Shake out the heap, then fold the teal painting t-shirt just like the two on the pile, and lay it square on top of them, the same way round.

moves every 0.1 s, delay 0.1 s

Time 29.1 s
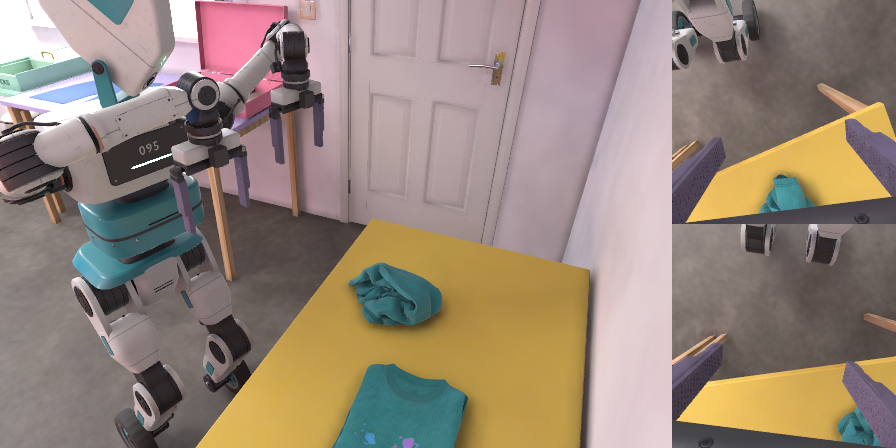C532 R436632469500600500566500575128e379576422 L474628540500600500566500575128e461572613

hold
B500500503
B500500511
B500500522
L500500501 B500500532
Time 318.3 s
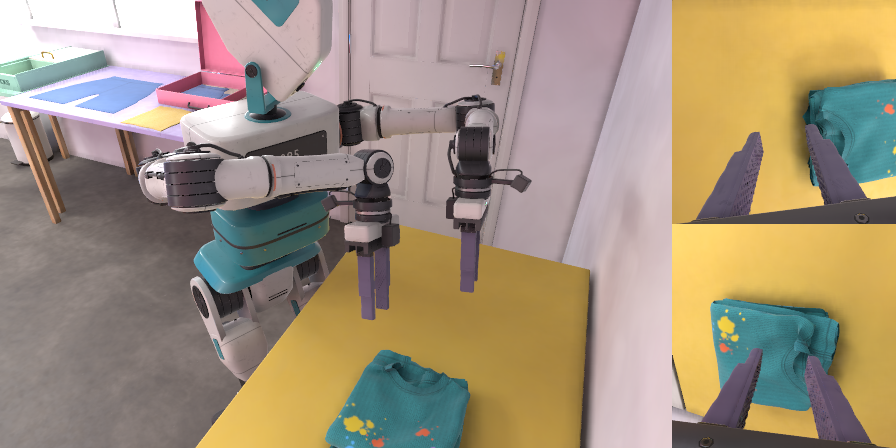C532 R517653419503593463553530580046e448580411 L563648435503596472463475410046e579598524

R498502498502507499500 L507498527504500499500
R499502499502510499500 L507500525504500499500
R500502499503514498497 L506500523503500499500
R500503499503516497500 L505500522503500499500
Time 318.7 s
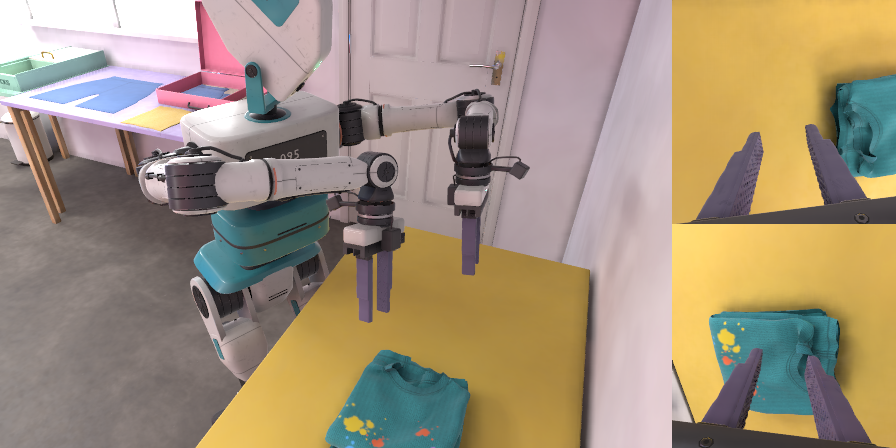C532 R516654418500594466564526572046e448581411 L565648446506597477462481409046e581598532

R500503499503517497500 L504500523
R500504499503516497500 L504500522502500500500
R501505499503516497500 L504500522503500499500
R501505499503516497500 L504500521503500499500
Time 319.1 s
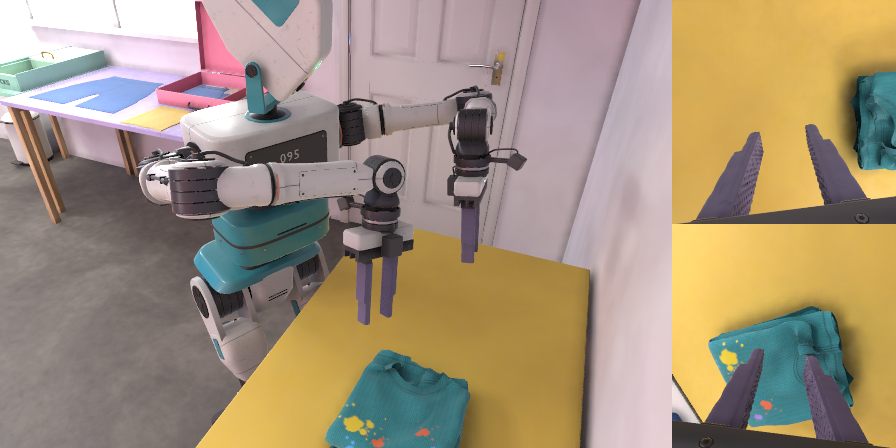C532 R516656417496596471581520555043e449583410 L567648456506598480462484409046e582598540

R502505499503516497500 L504500521503500499500
R503505499503517497497 L503500521
R503506499503517497500 L502500520502500499500
R503507499503516497500 L502501520503500499500
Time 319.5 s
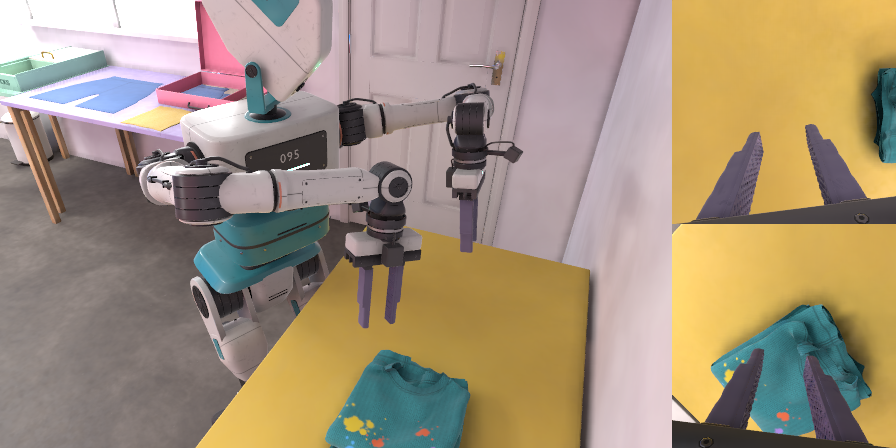C532 R517658417494597477594514532043e450585410 L569648466508598483462487408046e583599547

R503508498503516497500 L502500520
R504508498503516497500 L502500519502500500500
R504508499503516497500 L501500518503500499500
R504508499503516497500 L501500517
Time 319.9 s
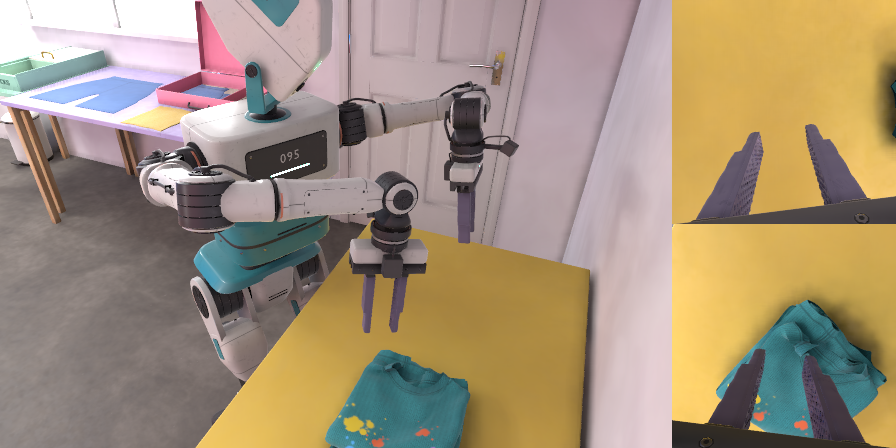C532 R519661416493598484599508509040e451588410 L569648474509599486462491408046e582600553

R505509498503516497497 L500500517502500499500
R505509498503517497500e502503500 L499500516503500499500
R505510498503517497500 L499500515
R506509498503516497500 L498500514502500500500
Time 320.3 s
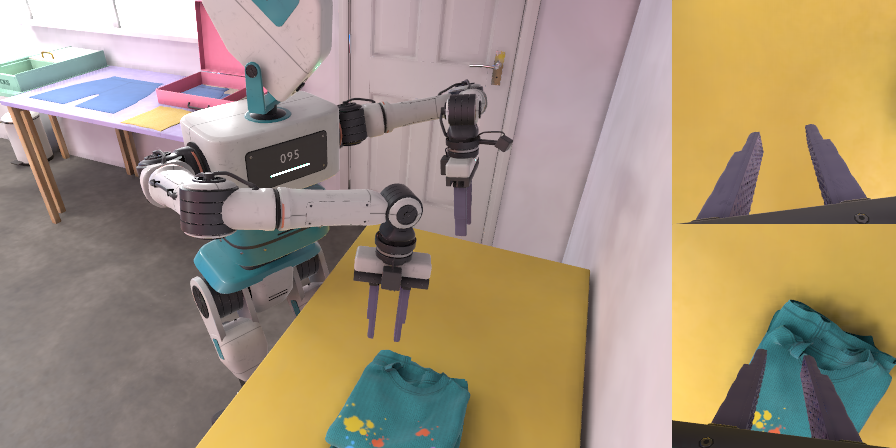C532 R521665416494599490598504483037e451590409 L569648481511599490462495408046e582600558

R507510498503516497500 L497500514503500499500
R507511498503516497500 L497500512
R506511497503516497497 L497501511502499499500
R507510498503516497500 L496500510503499499500
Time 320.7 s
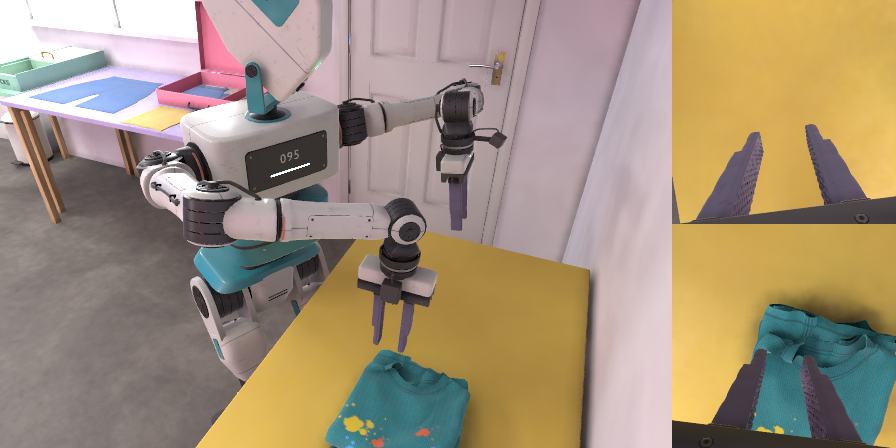C532 R524670415496600496591502459037e452593409 L568648487512599493462498408046e581600561

R507511498503516497500 L495500509
R505509498502511497500 L496500505501500500500
R502503499500505499500 L498500502501500500500
hold
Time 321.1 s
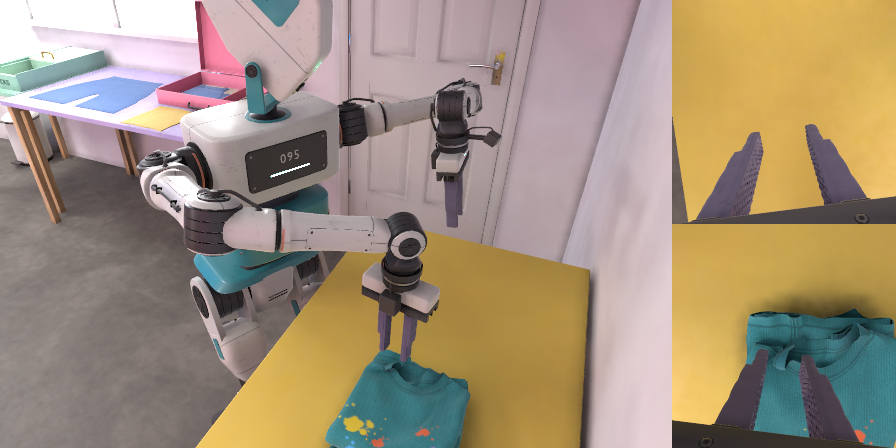C532 R526674414500600500582500442034e452597408 L566648490513599495462500407046e581600562

hold
hold
hold
R500504500
R501508501
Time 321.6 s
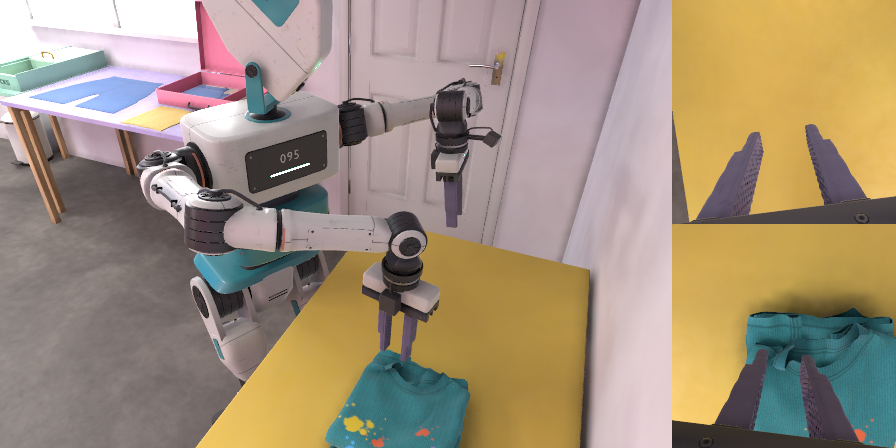C532 R526674414500600500582500442034e452597408 L566648490513599496462501407046e581600562

R501510501
R501509501500500500497
R502508501
R502509501
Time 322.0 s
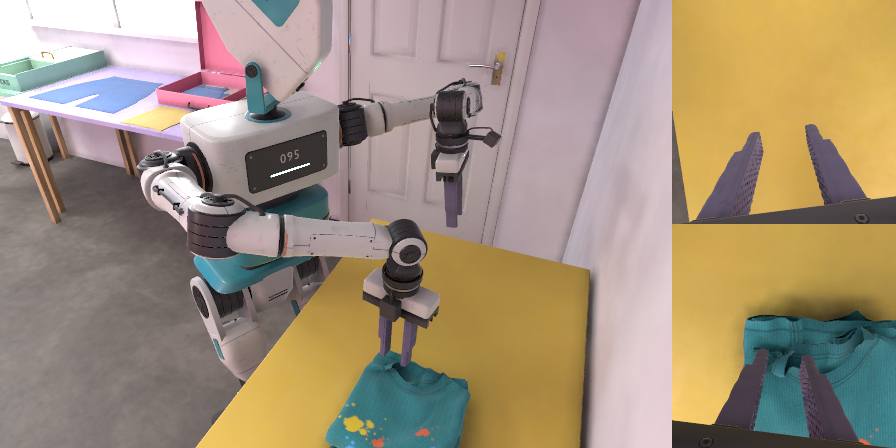C532 R527678414500600500582500442034e453598408 L566648490513599496462501407046e581600562

R501509501
R501509502
R502509502
R501508501
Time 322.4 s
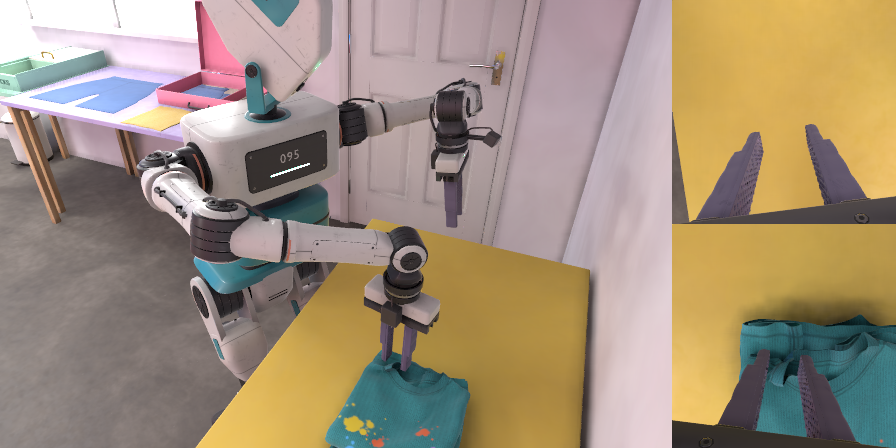C532 R527682415500600500582500442031e454601409 L566648490513599496462501407046e581600562

R500505500
R500502500
hold
R500500500500500499491
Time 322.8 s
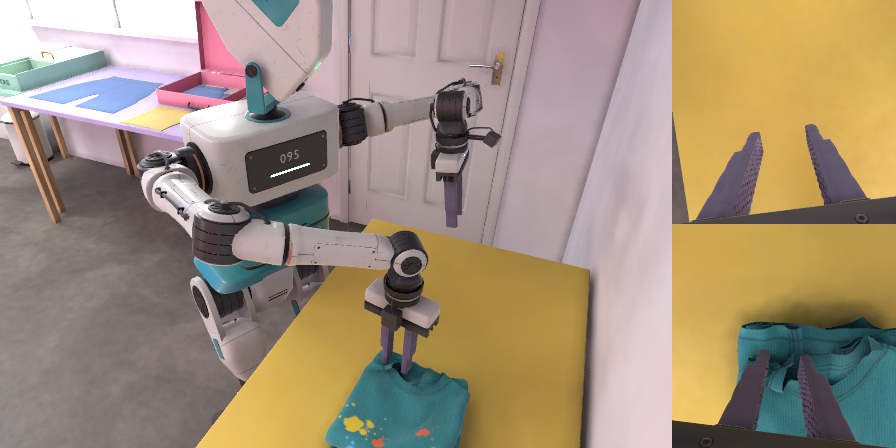C532 R528684415500600500582500442031e454602409 L566648490513599496462501407046e581600562

hold
hold
hold
hold
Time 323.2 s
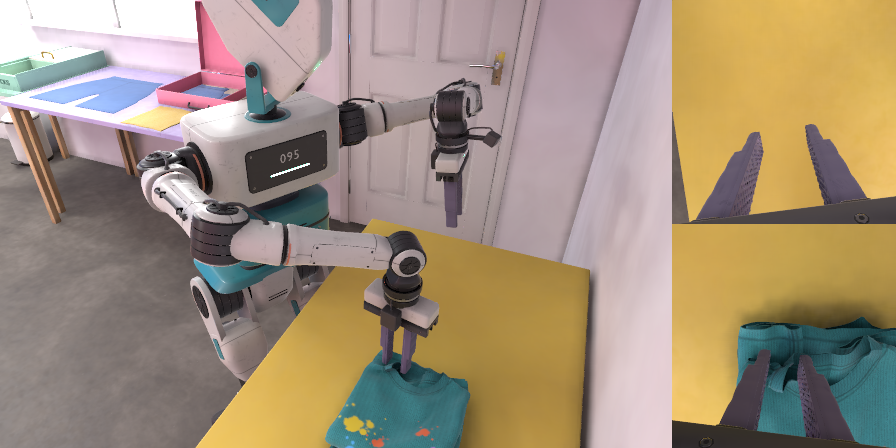C532 R528684415500600500582500442022e454602408 L566648490513599496462501407046e581600562

hold
R500500500500500500493
hold
hold
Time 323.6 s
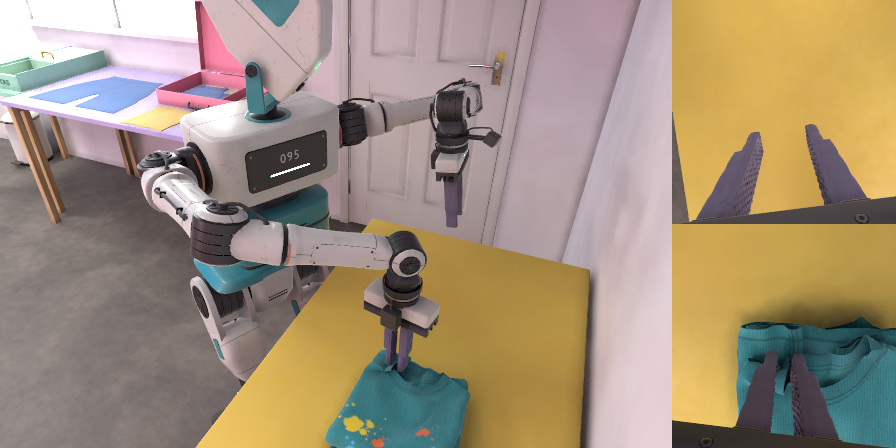C532 R528684415500600500582500442015e454602408 L566648490513599496462501407046e581600562

hold
R500500500500500501494
hold
R500500501500500500497
R500500500
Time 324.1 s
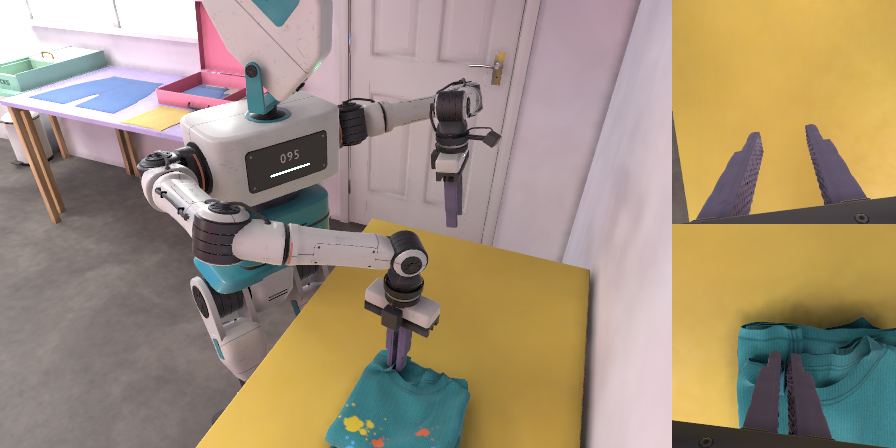C532 R528684415500600500582500442002e454602409 L566648490513599496462501407046e581600562

R500500499500500500507
hold
hold
hold
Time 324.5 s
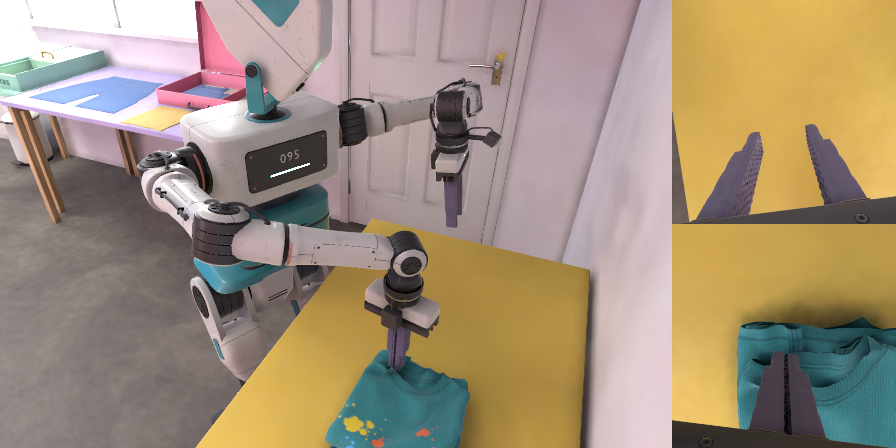C532 R528684415500600500582500442002e454602409 L566648490513599496462501407046e581600562

hold
R500500500500500500497
hold
hold
hold
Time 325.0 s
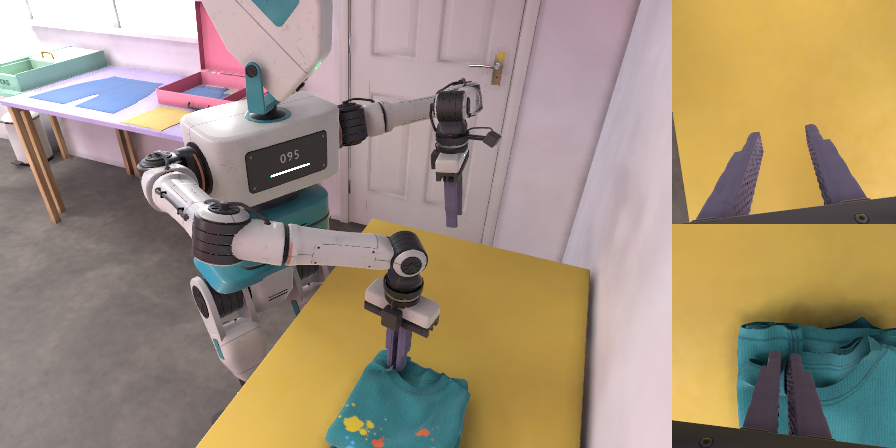C532 R528684415500600500582500442002e454602409 L566648490513599496462501407046e581600562

R500500500500500500507
hold
hold
hold
R500500500500500500497
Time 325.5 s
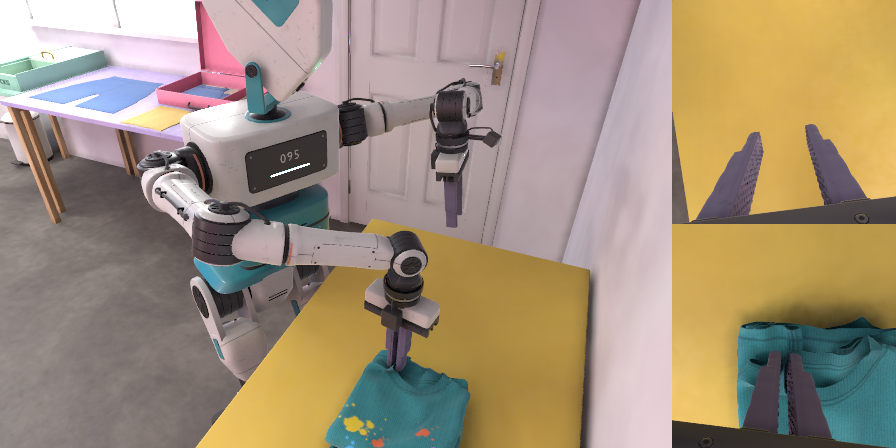C532 R528684415500600500582500442009e454602409 L566648490513599496462501407046e581600562

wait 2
R500500500500500500509
hold
R500500500500500500495
hold
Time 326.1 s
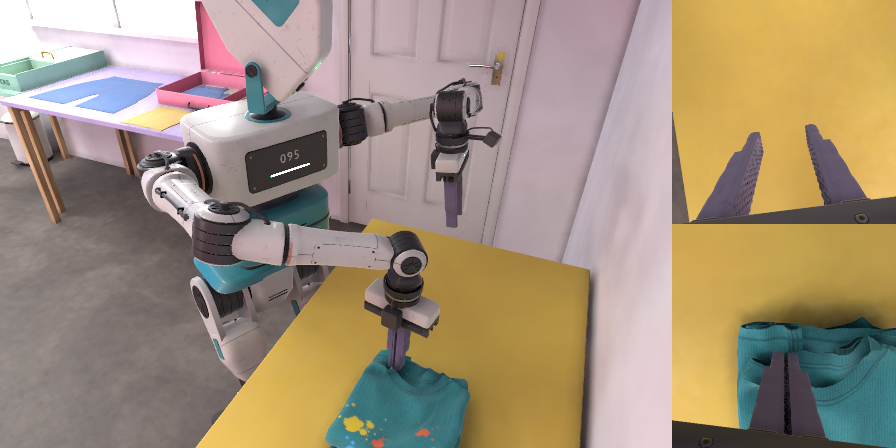C532 R528684415500600500582500442008e454602409 L566648490513599496462501407046e581600562

hold
hold
hold
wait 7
R500497501
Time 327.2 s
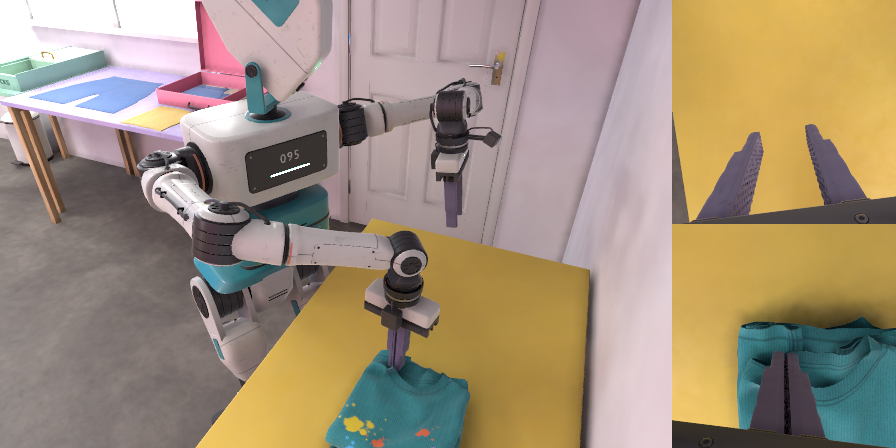C532 R528684415500600500582500442002e454602409 L566648490513599496462501407046e581600562

R501495502
R501494502
R500495502
R500497503
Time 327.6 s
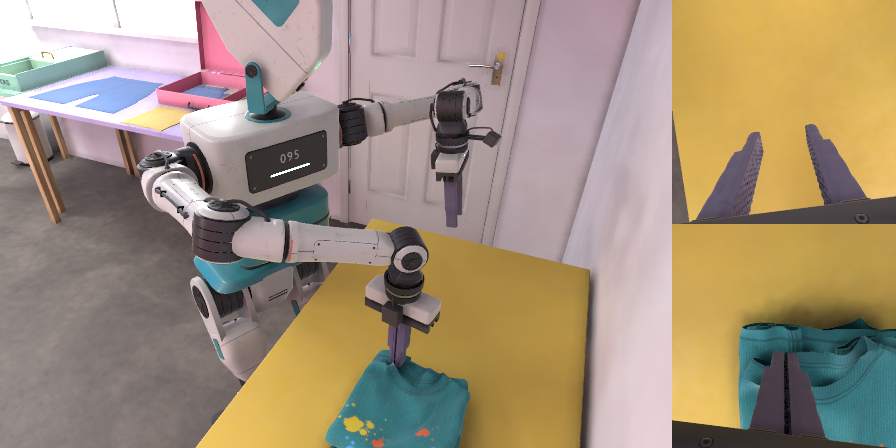C532 R528682416500600500582500442002e454601409 L566648490513599496462501407046e581600562

R500498503
R501499504
R501499505
R501500506
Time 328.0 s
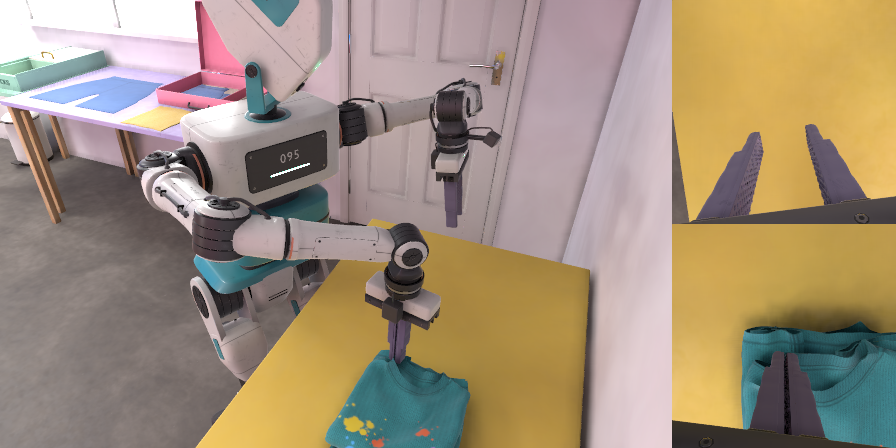C532 R528681417500600500582500442002e455600409 L566648490513599496462501407046e581600562

R501501507
R501501507
R500501507
R500501506
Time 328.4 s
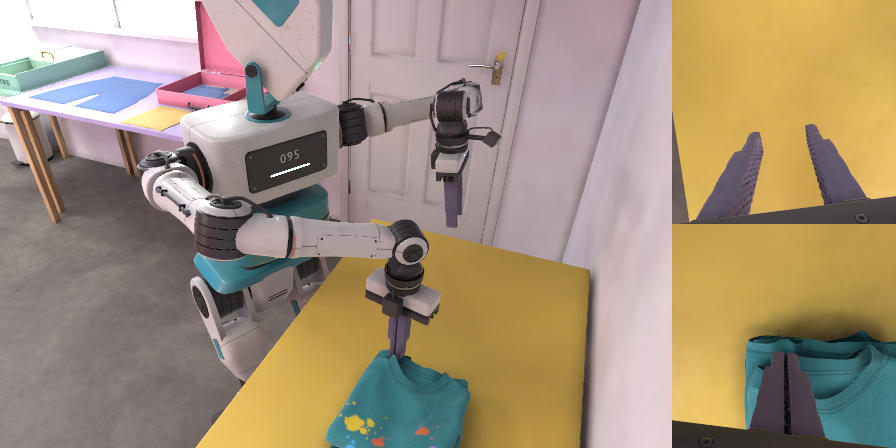C532 R528682420500600500582500442002e455600410 L566648490513599496462501407046e581600562

R501501505
R501502504
R501504503
R500506502
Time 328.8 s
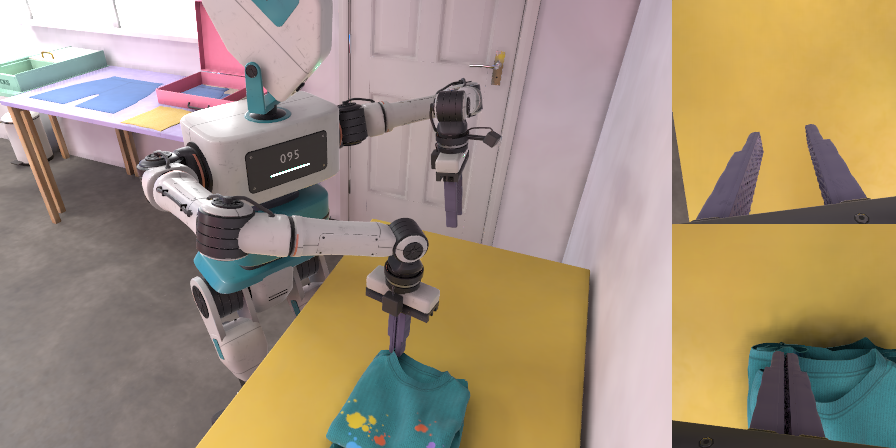C532 R529682422500600500582500442002e456600410 L566648490513599496462501407046e581600562

R500506501
hold
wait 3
R500500500500500500510
R500500500500500500507
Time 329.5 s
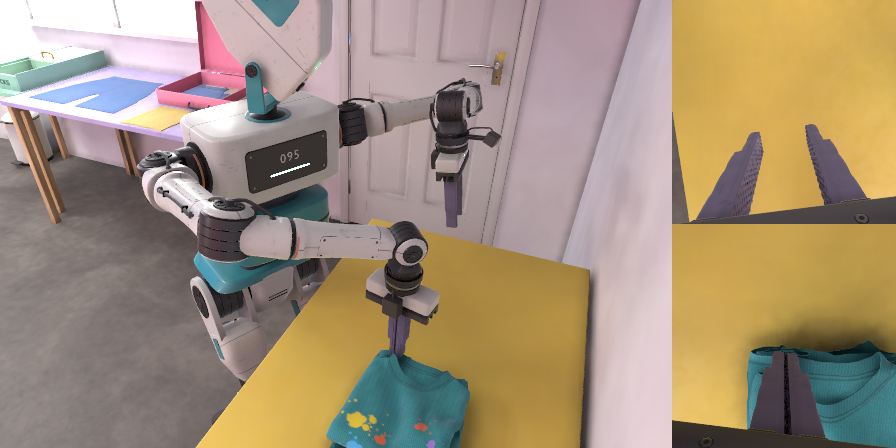C532 R529684423500600500582500442002e456601410 L566648490513599496462501407046e581600562

hold
hold
R500500500500500500507
hold
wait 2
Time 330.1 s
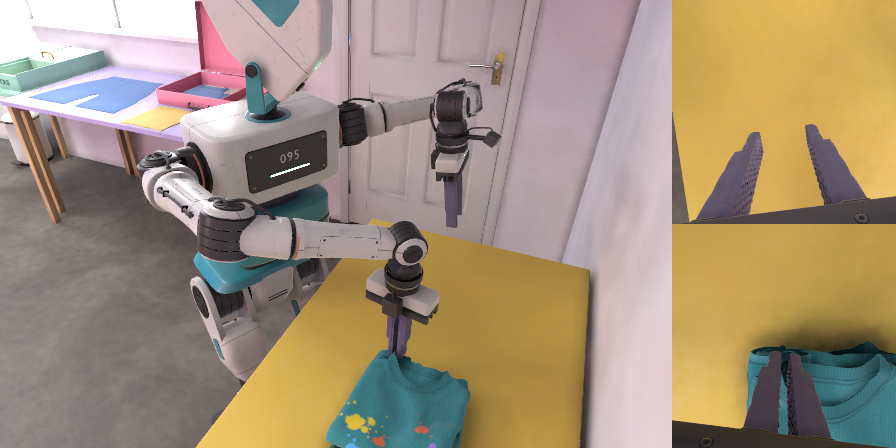C532 R529684423500600500582500442008e456601410 L566648490513599496462501407046e581600562

hold
hold
R500500500500500500507
hold
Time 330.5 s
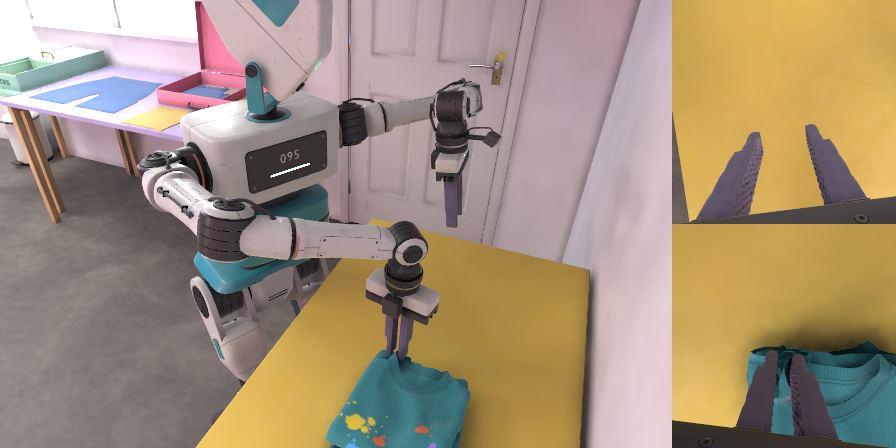C532 R529684423500600500582500442015e456601410 L566648490513599496462501407046e581600562

R500499500500500500505
R500497501
R501495501500500500504
R501491502
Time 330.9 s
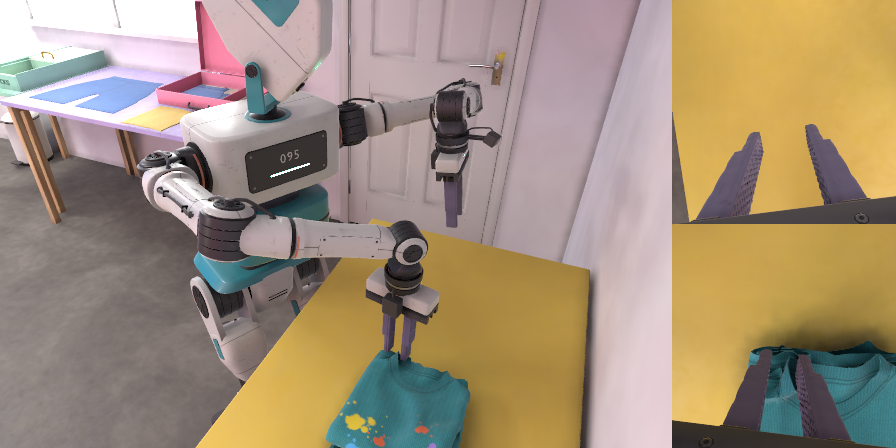C532 R529684423500600500582500442027e456601410 L566648490513599496462501407046e581600562

R502487503500500500504
R502484502
R501483501500500500512
R501483500499499500500
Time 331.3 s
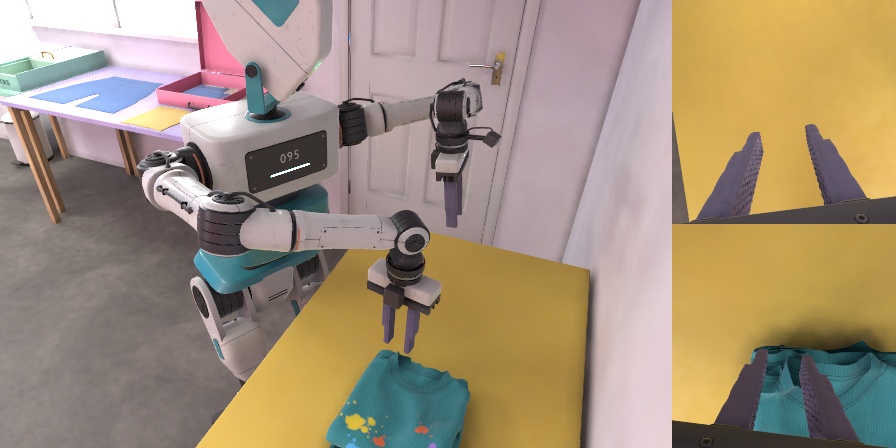C532 R529678424500600500582500442035e456599411 L566648490513599496462501407046e581600562

R500483499498498501512
R501484499497498502500
R501483499497497503511
R502482498497497503500
